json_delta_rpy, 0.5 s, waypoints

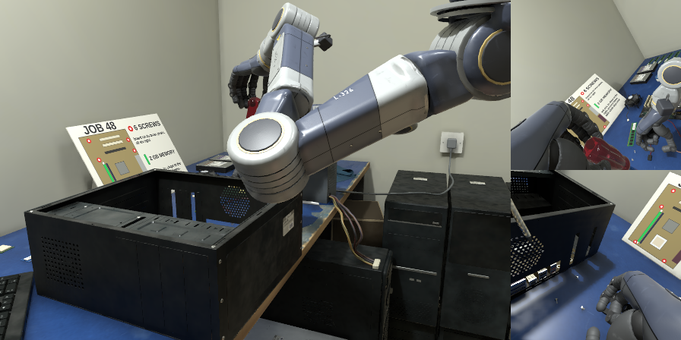R 629 -69 95, -17 27 -95, 86 52 -1, 11, tips 17 29 106, 18 66 107, 6 43 74, -10 40 66, -21 39 59. L 533 54 338, 31 -23 -92, -84 39 -38, 24, tips 16 -29 124, 21 -69 126, 4 -67 125, -13 -62 121, -28 -64 109. Base. Camera 33 822 411, 53 -81 -24, -84 -55 -2

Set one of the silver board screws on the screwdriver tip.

{"right": {"position": {"x": 36.7, "y": 35.7, "z": -38.2}, "rotation": {"roll": -13.5, "pitch": -8.6, "yaw": 0.5}, "grip": 0.09, "thumb": {"thumb_x": -0.3, "thumb_y": 1.6, "thumb_z": 0.1}, "index": {"index_x": 0.0, "index_y": -3.0, "index_z": 1.0}, "middle": {"middle_x": 0.0, "middle_y": 0.0, "middle_z": 0.3}, "ring": {"ring_x": 0.0, "ring_y": 0.8, "ring_z": 0.2}, "little": {"little_x": 0.9, "little_y": -0.2, "little_z": 0.2}}, "left": {"position": {"x": 28.7, "y": 82.7, "z": 24.1}, "rotation": {"roll": 6.7, "pitch": 2.6, "yaw": 13.0}, "grip": 0.09, "thumb": {"thumb_x": 2.2, "thumb_y": -30.0, "thumb_z": -12.0}, "index": {"index_x": -0.7, "index_y": 23.7, "index_z": -7.9}, "middle": {"middle_x": 0.9, "middle_y": 11.0, "middle_z": -4.0}, "little": {"little_x": 0.1, "little_y": 0.0, "little_z": 0.0}}}
